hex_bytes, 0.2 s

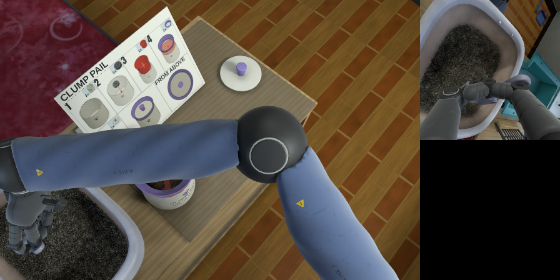R -399 942 162, -8 91 -41, -22 -41 -88, 0, tips 0 -3 165, 15 -24 120, -15 32 178. Base. Camera 1173, 0 92 40, 100 0 0

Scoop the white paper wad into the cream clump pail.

79083D76374D9498A4FFF800800800800800800800800800800800800
